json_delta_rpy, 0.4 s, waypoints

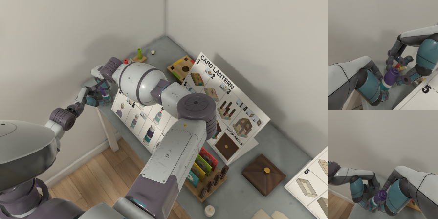R 590 360 101, 0 0 -100, 33 95 0, 16, tips 22 31 153, 23 82 154, 9 54 90. L 580 364 34, 71 -49 -50, -57 -82 0, 15, tips 22 -34 153, 23 -83 154, 9 -56 79. Base. Camera 74 -327 1191, 44 29 -85, 55 -83 0

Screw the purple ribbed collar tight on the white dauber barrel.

{"right": {"position": {"x": -0.8, "y": 1.7, "z": -0.1}, "rotation": {"roll": 0.0, "pitch": 0.1, "yaw": -13.5}, "grip": 0.01, "thumb": {"thumb_x": 2.2, "thumb_y": 25.2, "thumb_z": -7.0}, "index": {"index_x": 2.8, "index_y": -21.6, "index_z": -6.1}, "middle": {"middle_x": 0.0, "middle_y": 0.1, "middle_z": -6.6}}, "left": {"position": {"x": 0.4, "y": -0.5, "z": -1.3}, "rotation": {"roll": 0.1, "pitch": 0.0, "yaw": 0.0}, "grip": 0.00, "thumb": {"thumb_x": 0.8, "thumb_y": -24.0, "thumb_z": -7.0}, "index": {"index_x": 4.1, "index_y": 26.7, "index_z": -8.9}, "middle": {"middle_x": 0.0, "middle_y": 0.8, "middle_z": 0.6}}, "base": {"forward": 0.1, "left": 0.0, "turn_left": 0.0}}
